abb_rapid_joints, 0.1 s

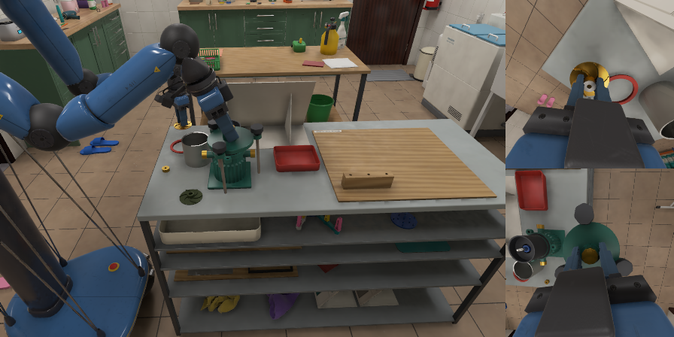R joints -14 34 89 0 -100 0, 671 -71 316, 38 10 -92, 24 -97 0, 36. L joints 35 10 84 0 -93 1, 424 458 67, 1 0 -100, 59 -81 0, 24. Torso joints 775. Base. Camera 729 -718 682, -1 80 -59, 100 0 -1
T_ROB_R: MoveAbsJ [-13.6,34.1,89.2,0.4,-100.1,-0.2], vmax, fine, tool0;
T_ROB_R: g_MoveTo 35.5;
T_ROB_L: MoveAbsJ [35.3,10.0,83.6,0.2,-93.1,0.7], vmax, fine, tool0;
T_ROB_L: g_MoveTo 23.5;
Set_torso [774.8];
Set_base [0.0,0.0,0.0];

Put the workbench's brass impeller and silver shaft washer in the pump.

T_ROB_R: MoveAbsJ [-13.6,34.0,89.6,0.4,-100.4,-0.2], vmax, fine, tool0;
T_ROB_R: g_MoveTo 0.0;
T_ROB_L: MoveAbsJ [32.3,7.9,89.9,0.8,-95.9,2.7], vmax, fine, tool0;
T_ROB_L: g_MoveTo 0.0;
